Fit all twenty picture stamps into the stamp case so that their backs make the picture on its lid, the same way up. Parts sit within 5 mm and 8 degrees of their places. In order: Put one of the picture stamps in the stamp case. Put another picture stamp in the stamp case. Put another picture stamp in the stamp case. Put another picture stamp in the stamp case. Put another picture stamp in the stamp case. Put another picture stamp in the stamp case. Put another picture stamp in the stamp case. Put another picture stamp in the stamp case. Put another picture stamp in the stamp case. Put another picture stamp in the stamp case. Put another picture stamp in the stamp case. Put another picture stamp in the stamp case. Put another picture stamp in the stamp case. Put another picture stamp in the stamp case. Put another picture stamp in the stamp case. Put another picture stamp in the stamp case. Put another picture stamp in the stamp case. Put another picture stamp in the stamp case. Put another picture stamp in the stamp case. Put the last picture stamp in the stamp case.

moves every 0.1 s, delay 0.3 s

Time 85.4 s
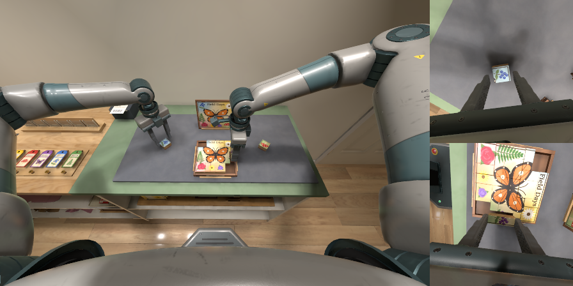C552 R519630341501600500501500600064e597529337 L435635364500600500568500573056e367549317 E500552

L501499499
hold
R501500499 L501499499
R502500499 L502499499
hold
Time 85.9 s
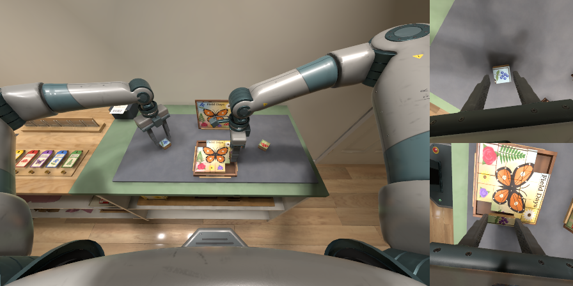C552 R519629341501600500501500600064e597529337 L435635364500600500568500573056e366549317 E500552

hold
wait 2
R501500498500500501500 L501500499
R501502497 L501502499
R501507497 L501504499
R500512498 L500504499
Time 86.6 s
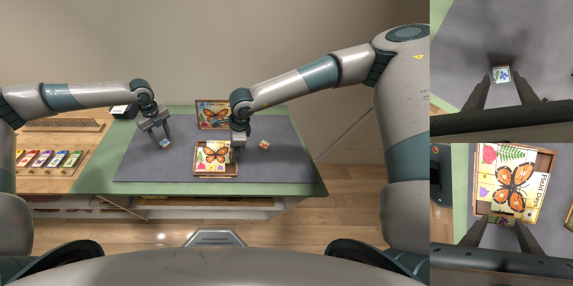C552 R519630341500600500501500600064e597529337 L436635364500600500568500573056e367549317 E500552

R498512501 L500505499
R496510503 L500505500
R497508503 L501505499
R499507501 L501504499501500500500
R501506500 L501504499
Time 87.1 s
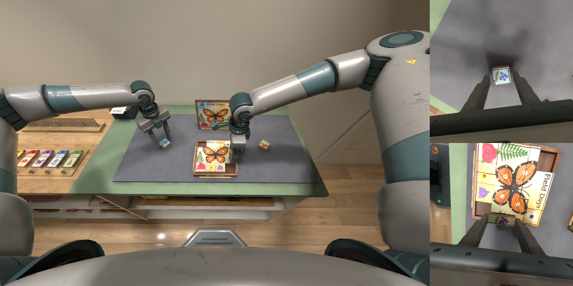C552 R519634341500600500501500600064e597533338 L435637364500600500568500573056e367550318 E500552

R501505499 L500503499
L500502499
R501501499500500500510 L500500499500500500460
R501499499500500500506 L501499499500500500460
L501499499500500501460
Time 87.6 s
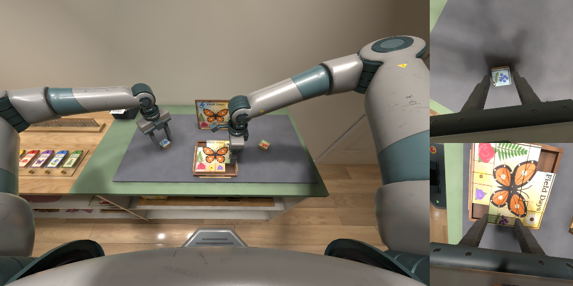C552 R518637342500600500501500600064e596535338 L436639364500600500568500573056e367552318 E500552

L501499500500500501490
R501498499 L501496500500500500490
R500490499 L501485499500500500490
R502481500 L502472499500499500500
R510479503500494500500 L511470498500495500500
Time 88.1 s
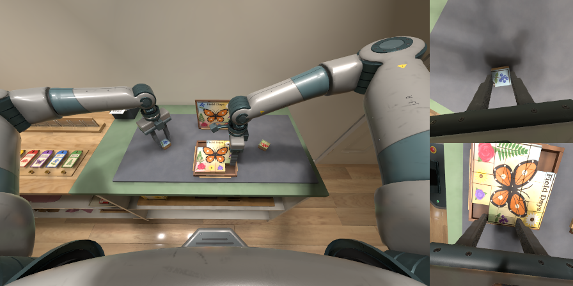C552 R518637342500600500501500600070e596535338 L436639364500600500568500573042e367552318 E500552

R522483508500487500500 L523476497500490500500
R539489517500476500500e533492484 L542483497500482500500e527492524
R553492524500468500486e544495478 L557486498500475500500e539493531
R561496527500463500500e549500474 L566489497500471500500e548495536
R563501527500461500500e547504473 L569493497500470500500e552499534
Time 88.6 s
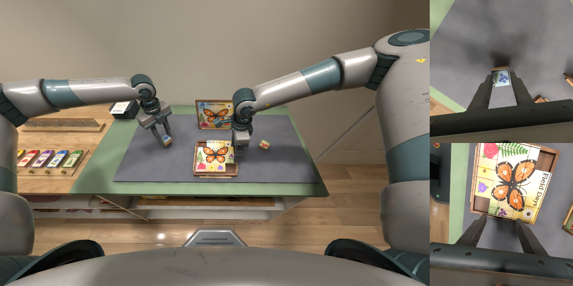C552 R525630345500600500487500599070e603531335 L442629364500600500560500580042e371547321 E500552

R562506526500461500500e542508474 L569498496500469500500
R560510526500462500500e536509476 L566502496500470500500
R550512522501468499500 L556506496500474499500
R538512517501475499500 L542508497500481499500
R521508509501485499500 L524506498500489499500
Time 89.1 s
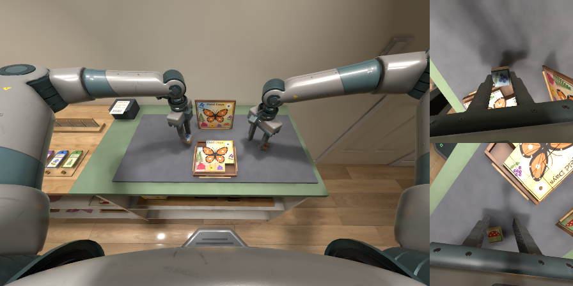C552 R551631357499600499436500577056e623532323 L471627363499600500519500598042e392546335 E500552

hold
L501500499501498500500
hold
hold
hold
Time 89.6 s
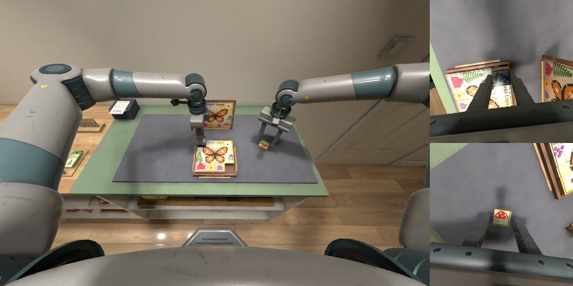C552 R561635361500600500420500560056e628534319 L482630362500600500501500600042e402548339 E500552

hold
hold
R499498499
R498498500 L498499499
hold
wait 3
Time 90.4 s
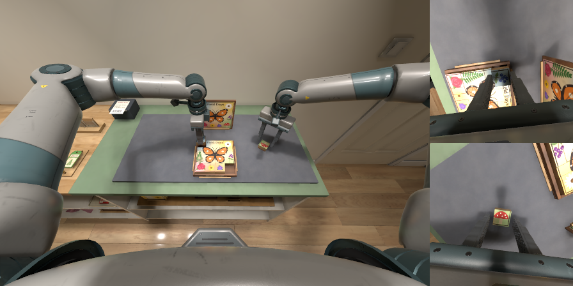C552 R561634361500600500420500560056e627534320 L482630362499600500501500600042e401548339 E500552

R499501498 L500506499
R499504498 L500513499500501499500
R499506498 L502515497
R500507499 L504511495
R500506499 L503508495
R500506499 L502507497
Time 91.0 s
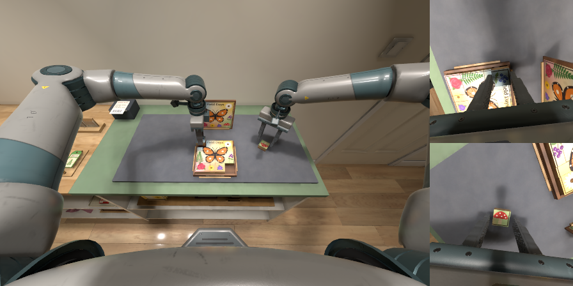C552 R560635361500600500420500560056e627535320 L482632362500600500501500600042e401551339 E500552

R499505499 L500506499
R499504499 L499504500
R499502499 L499502499
R500501499500500500460 L499500499500500500510
R500500499500500500460 L499500499500500500506
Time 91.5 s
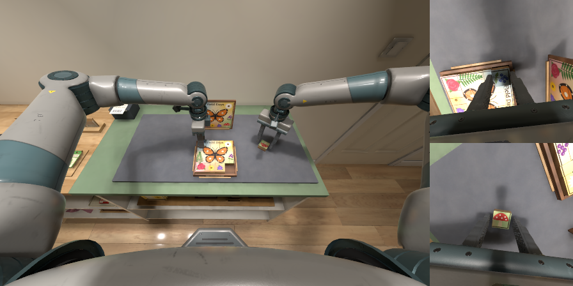C552 R560639361500600500420500561056e627537320 L483636361500600500502500600042e402553339 E500552

R500499499500500500460
R500499499500500500490
R499497499500500500490 L500497499
R499485499500500500490 L500489499
R498472498500502500500 L500480499
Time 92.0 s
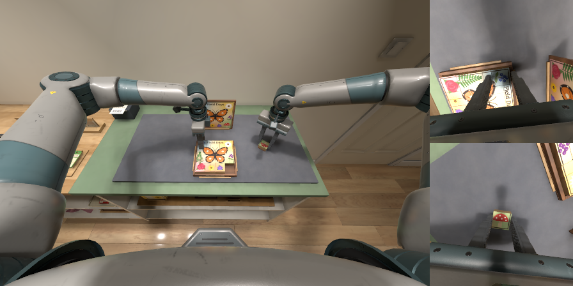C552 R560639361500600500420500560042e627537320 L483637362500600500502500600048e402553339 E500552

R493470494500510500500 L497479499
R486478488500521500500e495486502 L494481498
R478487482500535500500e489489507 L491484498
R471490478500545500500e486491510 L488482499
R467491475500551500500e483492512 L486481499
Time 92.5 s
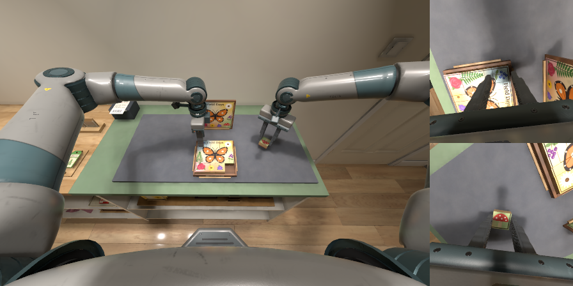C552 R559631360499600500427500569042e627533319 L482631362500600500502500600048e401550339 E500552

R466491474500553500500e482494513 L485480499
R467493474500553500500e480496514 L485481498
R467495474500554500500e478496515 L484481498
R467497474500554501500e476495515 L484482498
R466498473500554501500 L482483498
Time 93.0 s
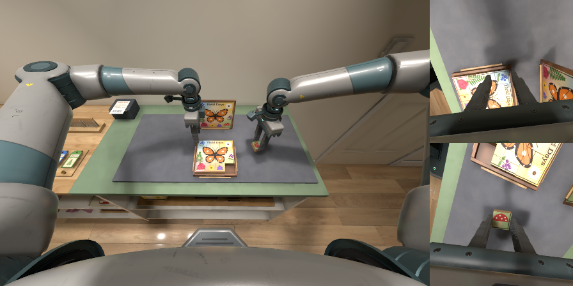C552 R546627350500600501492499600042e620529324 L477623361500600500502500600048e396545337 E500552

R466498473500554501500 L481484497
R467500473499554500500 L480486498
R467501474499554500500e469503517 L480488498e484492491
R467503474500554500500e468502517 L478492498
R467504474500553500500e466506517 L478494498
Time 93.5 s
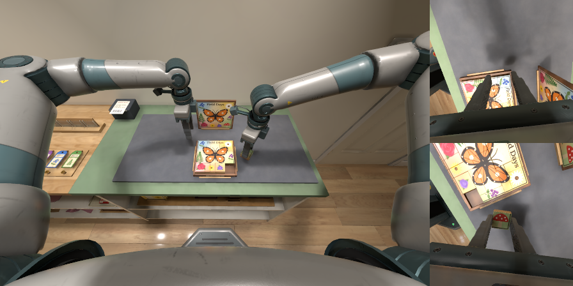C552 R531627339500600501566499575042e609527331 L469616361500600500502500600048e389541333 E500552

R471506477500547501500e470508514 L480498498
R476506481500539501500 L484501498
R485505487500525501500 L490503499
R493502493500513500500 L496501499
hold
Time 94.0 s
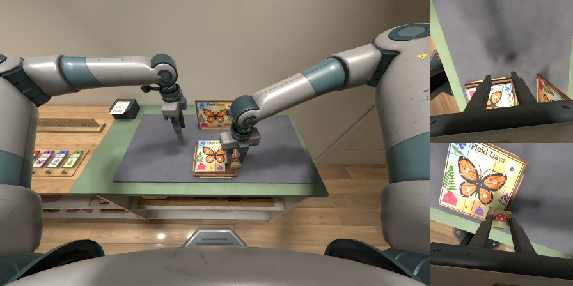C552 R518629329500600500599500510042e596530338 L461615360500600500502500600048e382540329 E500552

hold
R501499499
hold
hold
R501499499 L501499499
R502499499 L502499499
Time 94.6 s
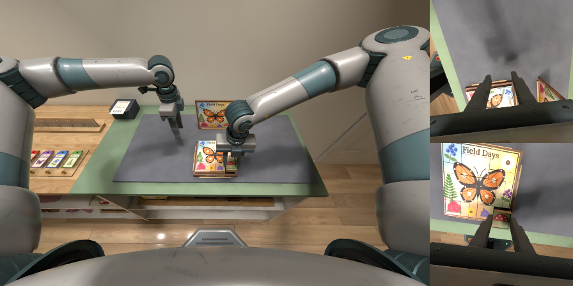C552 R516630327500600500600500499042e594530339 L459615360500600500502500600048e381540328 E500552

hold
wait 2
R500507499
R500514500
R498515501
R496511504
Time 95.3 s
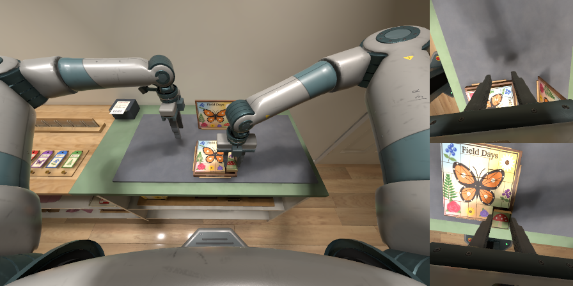C552 R517630327500600500600500499042e594531338 L460615360500600500502500600048e381540328 E500552

R496507503
R498507501
R500506499
R501505499
hold
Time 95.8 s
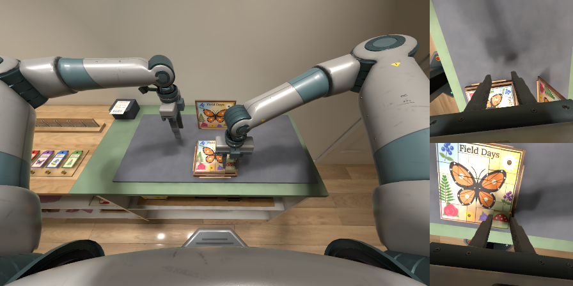C552 R515635328500600500600500499042e592535340 L460615360500600500502500600048e381540328 E500552

R501501499500500500510
R501500499500500500506
hold
hold
R500497499
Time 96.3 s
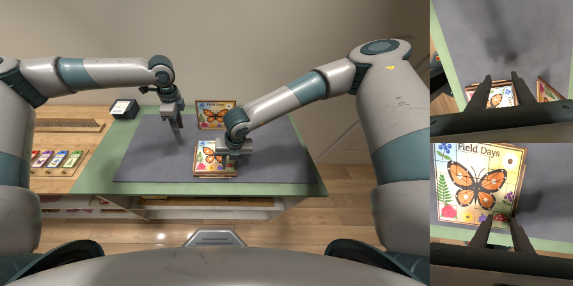C552 R515637328500600500600500499050e592536340 L460615360500600500502500600048e381540328 E500552

R500489499
R501480499e503484497
R506474499
R512471498
R523466498
R532461499
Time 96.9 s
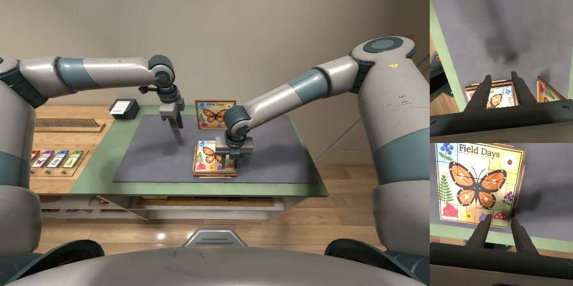C552 R516633329500600500600500499048e593532339 L460615360500600500502500600048e381540328 E500552

R542461499e548474472
R547466498e551478468
R544479498
R535492498
R521500499
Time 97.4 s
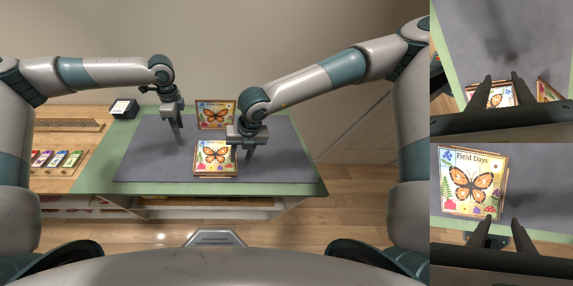C552 R528618328500600500600500499048e610521329 L460615360500600500502500600048e381540328 E500552

hold
hold
hold
hold
hold
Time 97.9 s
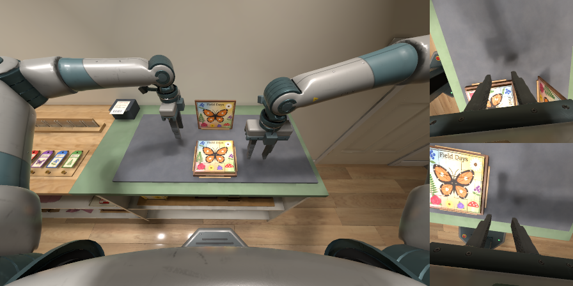C552 R539615328500600500600500499048e619521323 L460615361500600500502500600048e381540329 E500552

hold
hold
hold
hold
hold
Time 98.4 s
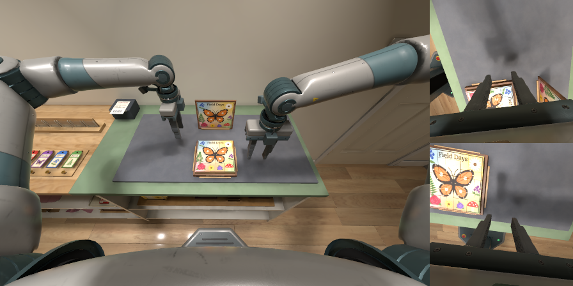C552 R539615328500600500600500499048e619521323 L460615360500600500502500600048e381540329 E500552

hold
hold
hold
hold
hold
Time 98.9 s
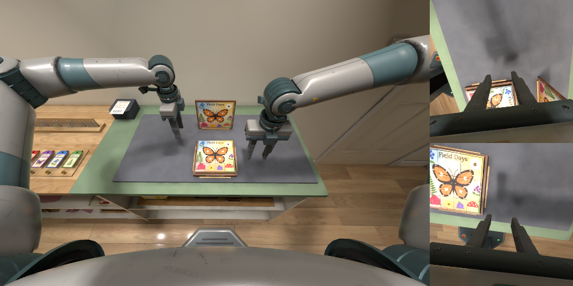C552 R539615328500600500600500499048e619521323 L460615360500600500502500600048e381540329 E500552

done
